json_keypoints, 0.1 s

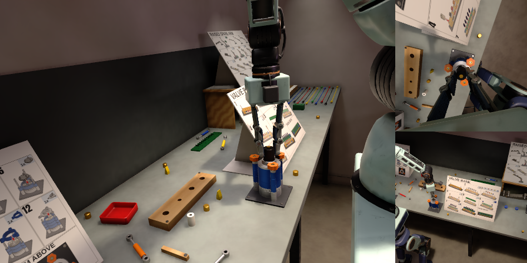R 290 -230 141, 0 0 -100, -87 -48 0, 27. Base. Camera 111 389 411, 50 -80 -31, -86 -49 -12
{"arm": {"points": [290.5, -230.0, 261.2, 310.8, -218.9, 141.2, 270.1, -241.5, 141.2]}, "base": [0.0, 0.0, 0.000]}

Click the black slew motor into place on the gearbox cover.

{"arm": {"points": [290.5, -230.0, 266.7, 299.2, -225.3, 146.7, 281.7, -235.0, 146.7]}, "base": [-0.2, 0.0, 0.000]}
